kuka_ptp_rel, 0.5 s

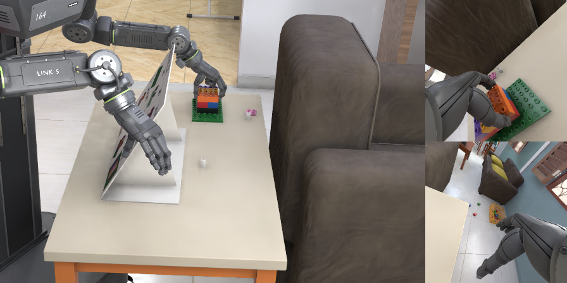R joints 54 58 -67 115 39 -68 59, 520 -228 241, 0 0 -100, 100 0 0, 81, tips 13 -10 103, 18 89 104, 3 90 105, -11 90 102, -24 88 86. L joints -33 17 36 106 29 -50 3, 273 501 58, -1 1 -100, -87 -50 0, 58, tips 12 -3 104, 19 -74 105, 5 -74 104, -9 -36 47, -18 -35 43. Torso joints 670. Base. Camera 1198 -1279 923, -40 80 -45, 88 47 5

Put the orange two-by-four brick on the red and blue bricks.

R: PTP_REL {A1 -0.10, A2 0.14, A3 0.00, A4 0.09, A5 -0.06, A6 0.14, A7 0.05}
L: PTP_REL {A1 -0.57, A2 0.17, A3 0.57, A4 1.50, A5 0.26, A6 -1.09, A7 0.44}
L: GRIP(70.6)
L: SET_thumb({thumb_x -1.1, thumb_y 18.0, thumb_z -0.1})
L: SET_index({index_x 0.0, index_y -12.2, index_z 0.0})
L: SET_middle({middle_x 0.4, middle_y -11.2, middle_z 0.1})
L: SET_little({little_x -0.3, little_y 0.0, little_z 0.9})
